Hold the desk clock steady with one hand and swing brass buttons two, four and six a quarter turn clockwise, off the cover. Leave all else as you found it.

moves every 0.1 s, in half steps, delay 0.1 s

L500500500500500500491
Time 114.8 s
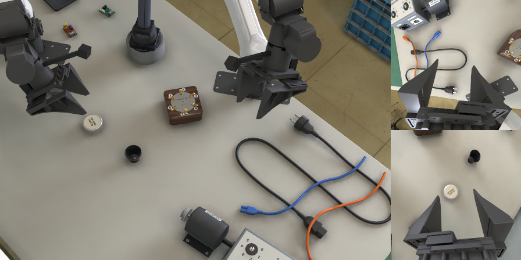C559 R444770432551580468509458410075 L535756417484585451450536579075

R504498500498494503500 L496500500500506500500
R511496502494486506500 L487500499501518498488
R523490505487470513500 L472498496501536498500
R534484510480452520500 L456496495499558497491
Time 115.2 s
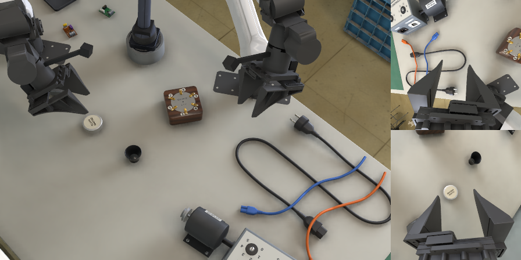C559 R446769433551581470520455413075 L533756417479586454460536584056

R542480513475440524500 L446494496498574499500
R544484514474434526500 L442492498496582500490
R544488516474430526500 L444492502492582502500
R544490516474430526500 L445494508490582505491
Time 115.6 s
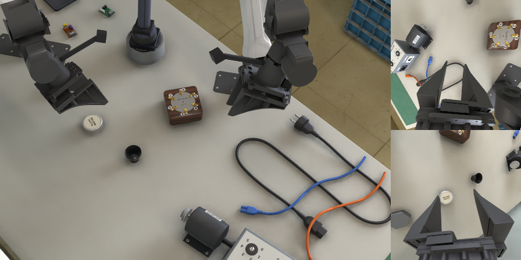C559 R455766435548585477562449441075 L522755417458585468509538592037

R543490518472430525500 L447498509490584508500
R543492518472428525500 L450496511486584510490
R541494517473428523500 L455498514484582514500
R541498517474428522500 L460502517484580518491
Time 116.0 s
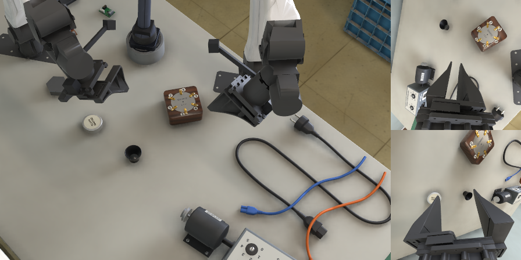C559 R464764439544588483588454488075 L512755419441580491554547570018

R541500517474428522500 L464508519482578521500
R543502518473426520500 L468510520479578525491
R543502518474426519500 L470514521479576529500
R542504520474428519500 L473518520479574532500
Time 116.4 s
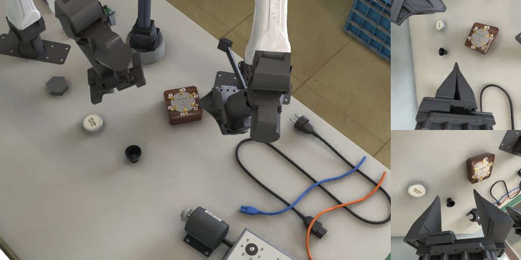C559 R472764442539591488586469541075 L505757423430570517571565527000

R545506519475428517500 L474524522477570535500
R545506522476426518500 L474530522478566538500
R544506521478430516500 L474534522480560539500
R544506521479436515500 L475534520481554537500
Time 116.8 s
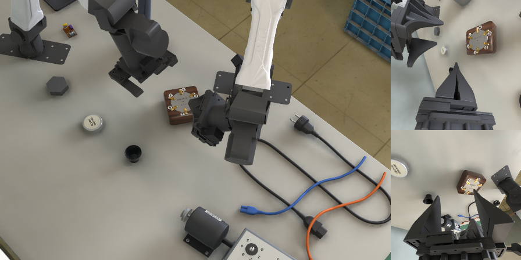C559 R481765446533594490557489581075 L500763427428556541555582485000

R535506515484450511500 L479528518485540531500
R526506512487464509500 L484520514490528522500
R516504508494478506500 L492512509496516514500
R509502504496488502500 L497506505497508508500
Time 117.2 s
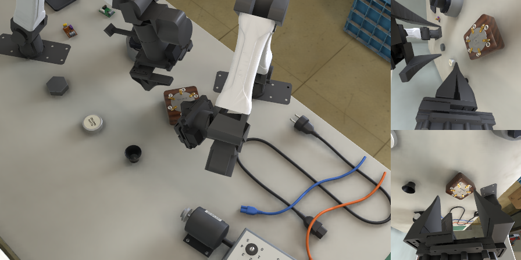C559 R486766448530595490534499594075 L497768430429548552536588469000

hold
L499500502502502501500
hold
hold
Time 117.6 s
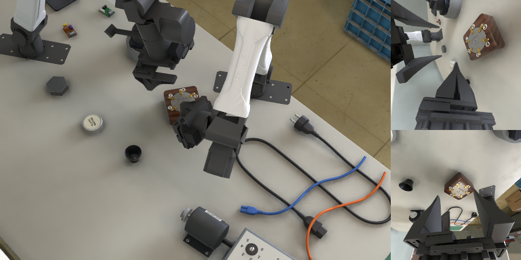C559 R487766448531595490532500595075 L497768430429547553534588468000

R502502501499500502481 L497500501
R504508500500498500500 L495510504500504504500
R508512498500498500463 L493522507497508508500
R517522496501496498500 L489538510496514509500
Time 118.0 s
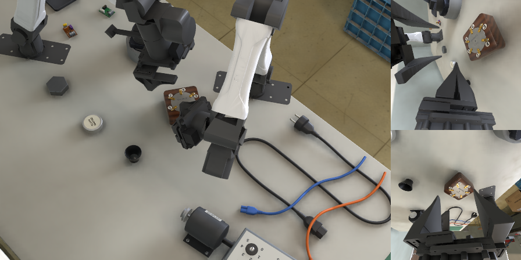C559 R488767448531595490531500595075 L497770431429546554531589466000

R523532491499496497460 L487548513497516512500
R529538492499492497460 L488552511497514512500
R528540490499494497478 L494548510496510509500
R525538490500494496500 L497538505497506505500
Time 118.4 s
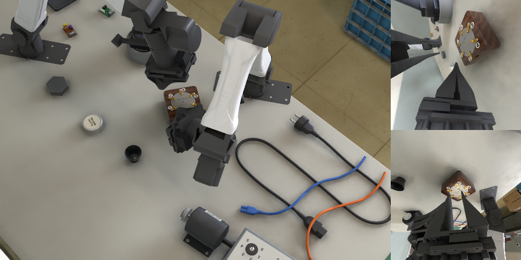C559 R493773446533594491528500596019 L495779433432542560521590461000

R523534491500494496500 L498530503500504504500
R518526497 L499522502499502502500
R511520498 L500518500
R505512496500498500500 L501516498496504500500
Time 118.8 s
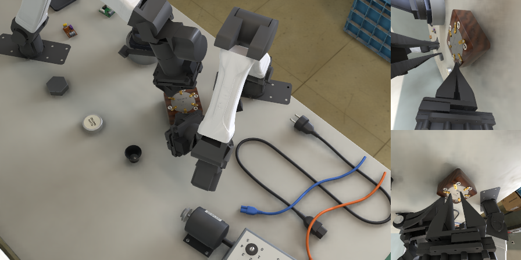C559 R496778445535593491526499597019 L495784433432542560519589459000

R504508500 L504516498494506498500
hold
L505516496
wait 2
R499516502 L508522495489506498500
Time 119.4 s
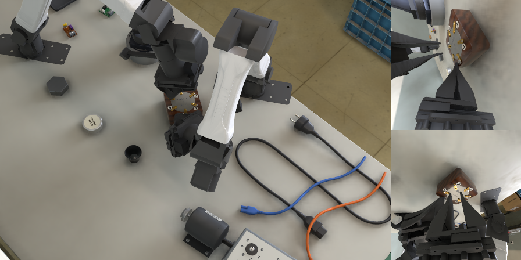C559 R496778445536593491525500597019 L494784433432542560519589460000

R499528502 L509528494488508497500
R496532502502500501500 L510536492483510496500
R494526501502500504500 L512540489481512497500
R495518504 L513544487479512496500
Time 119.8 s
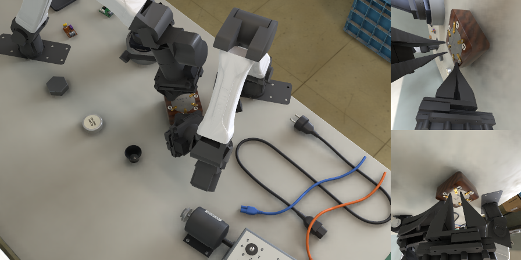C559 R496782445535593491525499597019 L495784433433542561519589459000

L514544485
hold
R496512500502500504487 L513544487
R496512502
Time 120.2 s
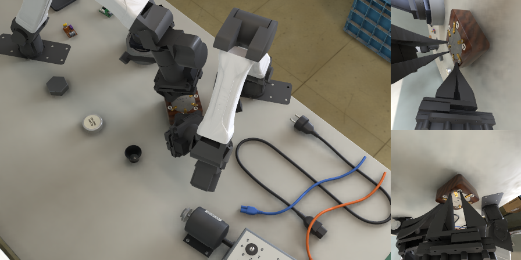C559 R496783445535593492525499597015 L495784433433542561519589459000

hold
R496510500501502503497
hold
R496512500
R496512500501500503506
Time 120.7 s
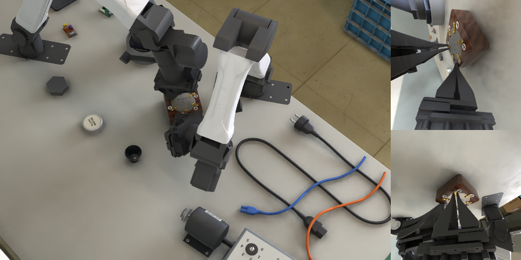C559 R496783445535593492525499597005 L495784433433542561519589459000

hold
hold
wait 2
R494510501503512502500
R493510503505528503500
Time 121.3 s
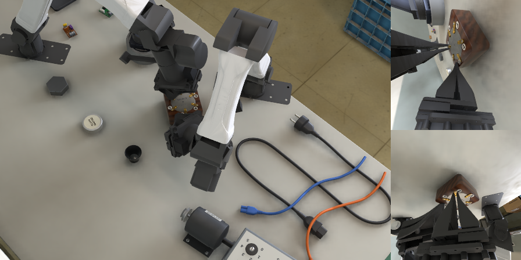C559 R496783445535593491526499597005 L495784433433542561519589459000

R495510504506552502500
R493510500508570503500
R493510500508580503500
R493510500508582503500
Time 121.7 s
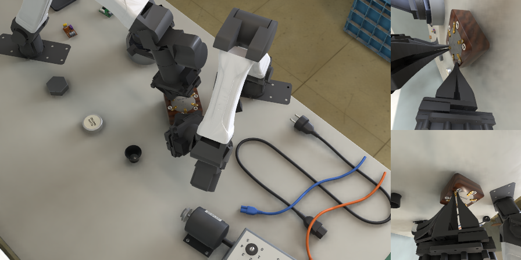C559 R495783445530594482559496580005 L495784433433542561519589459000

R494508501508582503500
R494508501508582503500
R494506501506584502500
R497506501506582502500
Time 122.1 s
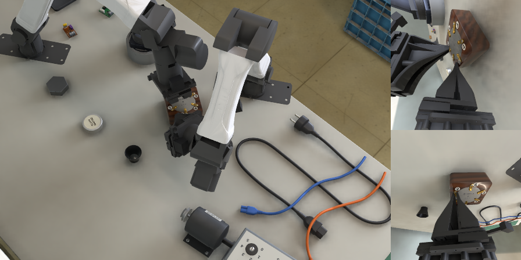C559 R494783445517595473593494535005 L495784433433542561519589459000

R497506501506578502500
R500504500504574500500
R500504500502558501500
R503502499502540501500
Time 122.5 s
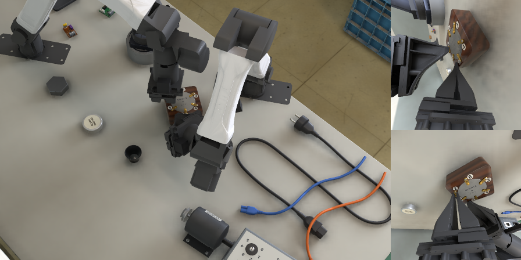C559 R493783445501596472598494483005 L495784433433542561519589459000

hold
R504502498498508499500
hold
hold
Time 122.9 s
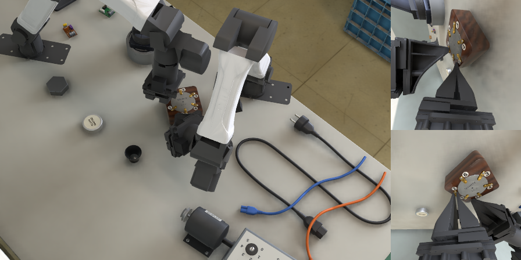C559 R493783445497596473596495471005 L495784433433542561519589459000

R504502498498502499510
R506502499498502499508
hold
R504502498498500499500
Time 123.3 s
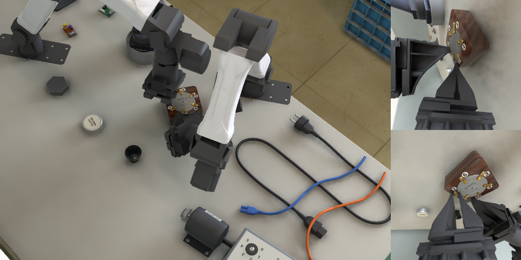C559 R493783445497596473595495470013 L495784433433542561519589459000

R504500498 L513542487
R504494498 L510530492485508497500
R504484498 L506516494491504499500
R504480500 L502502497496502500500
R501482498500500500500 L500488500501500498500
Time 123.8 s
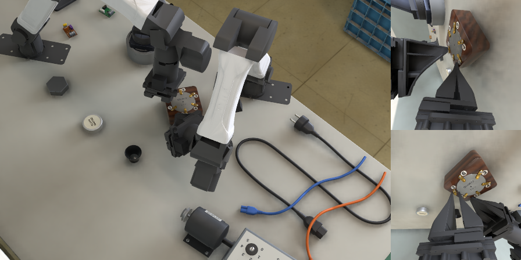C559 R494781445497596473595494471013 L494784433432542561520590460000

R498486499504500498500 L503480499507496493500
R500486500509498497500 L504478500514492483500
R499484497520496494500 L511482502528484463500
R497482493530494491500 L517484504542476446500
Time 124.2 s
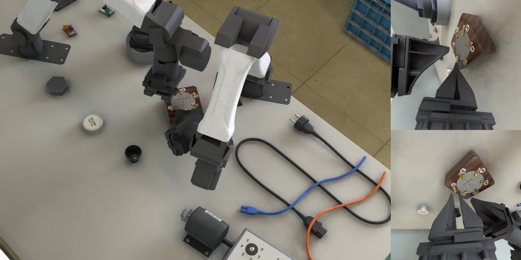C559 R493778445499598480596495472013 L495780434434543561534590473000

R494484494535494487500 L519486503550470437500
R493490496539492484487 L521488504550466433500
R493492496539492484500 L520490506550464430500
R494492494538490482500 L522492510546462428514
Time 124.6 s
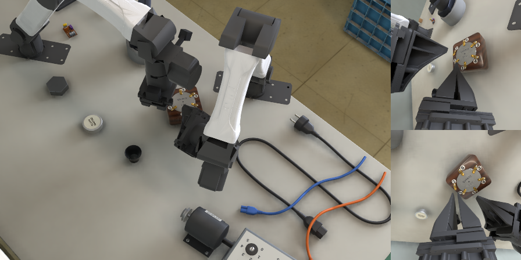C559 R492776444511599505596491475000 L499778435441551563572568513000

R496492495536488478500 L522492510543460425500
R496492495533486474500 L522492510539460425518
R495492492534482469500 L521494511533458423500
R497494491533480464500 L521494511526458422500
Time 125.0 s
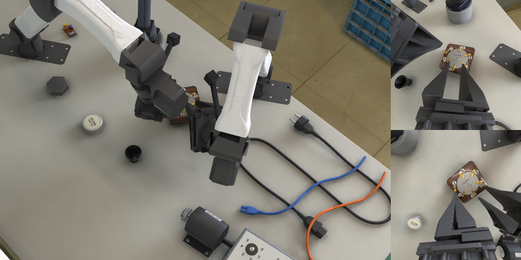C559 R492774443526592530596479481000 L504777436453561563586517548027

R500496488529474455500 L521494511516458420500
R503496485524468449500 L520494510506462421500
R506496483514462438500 L515496510489466424500
R510496480505460429500 L511498512475476432500
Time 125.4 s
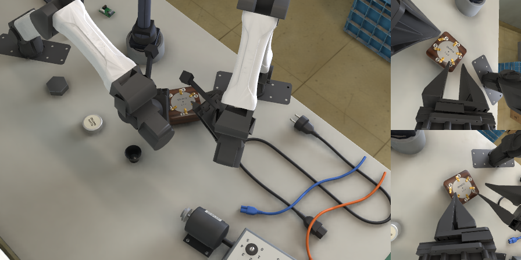C559 R492773440547572551585448496000 L507775438475579556566472569027

R513498480494458425500 L506500513460488444500
R517500478485460424500 L502502511453498455500
R517500478475464424500 L497504508446508465500
R517500478470468428500 L496506507445514474500
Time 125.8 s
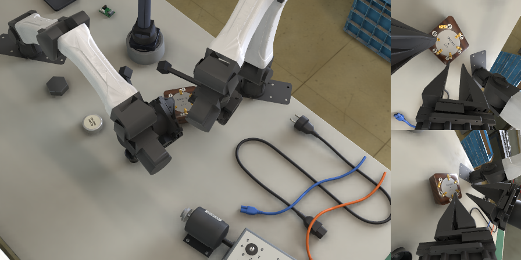C559 R496773436563549560545414522000 L507775440502596527555476580027

R516498479468474435500 L496506507447518483500
R516498482471478441500 L497504505453518489500
R509498489478484457500 L496502502465514492500
R507500493485490471500 L498502503477508495500
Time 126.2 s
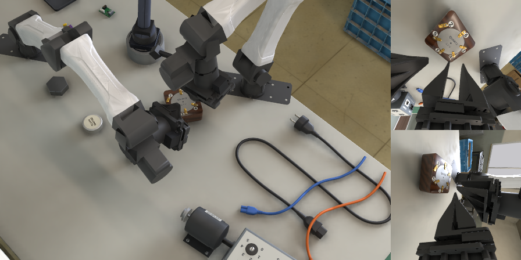C559 R499772432570534562503411545000 L506776441512599495562497578027

R502502497493496486500 L499502502487504499500
hold
R498502499501500498500
hold
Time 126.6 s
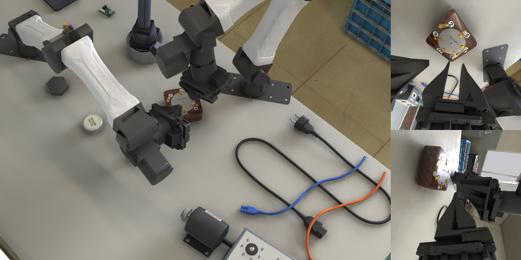C559 R499772432571532562497413549000 L506776441513599489564500577027

hold
hold
R500508500 L501502498
R500516500502500501500 L501504498
R497526501503500502500 L500508500
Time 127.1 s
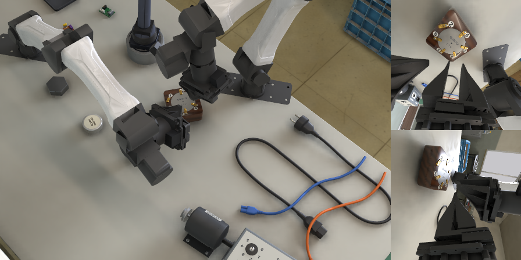C559 R499774432571532563497412548000 L506777441513599489564500577027

R498532503503500502500 L500512500
R498536503503500502500 L502514497
R496536502503498502500 L502514497497500501500
R499530502 L499514497
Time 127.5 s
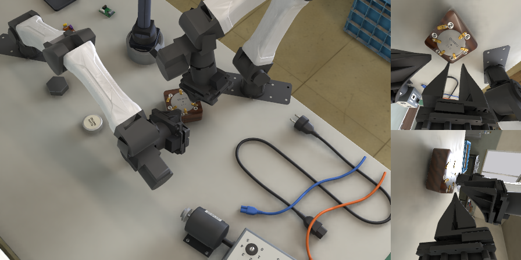C559 R499779433570532564497412547000 L506779441512599488564501577027

R501526503 L499512497
R500520500 L499508497
R498518499499500502500 L501506498
R497522501498498503500
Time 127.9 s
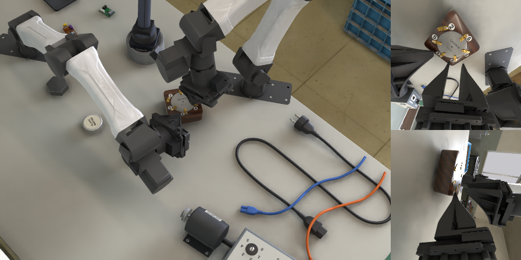C559 R499783433570532564497412547000 L505780441512599488564502577027

R496528502497498505500 L503504499
R496526502497498505500
R496526500
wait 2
R495534497494498506500 L501514498
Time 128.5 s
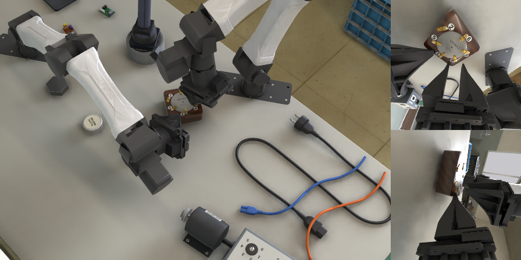C559 R499784433570532564498412547000 L506781441512599488564502577027

R492544497490496508500 L501526498499500497500
R492554497489496510500 L503524499
R489564495487496513500 L504516498
R487568494484494514500 L503508499
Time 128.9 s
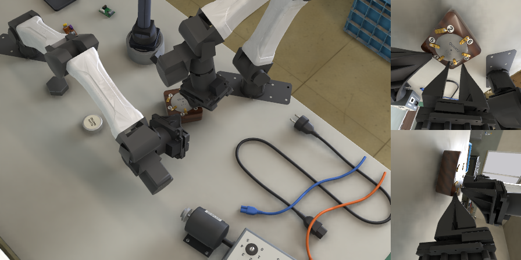C559 R499784433569532564498411546000 L506784441513598488564501577027

R487570491
L503504499499500497479
hold
hold
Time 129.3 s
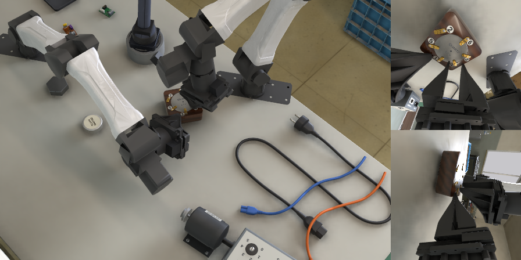C559 R499784433569532564498411546000 L506785441514598488564501577010

hold
hold
L503504499500500500497
hold
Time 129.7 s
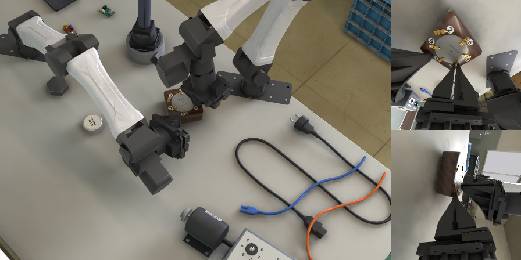C559 R499784433569532564498411546000 L506785441513598488564501577005

hold
L503504502501514498506
L503504502501532498500
L505502503501558498500
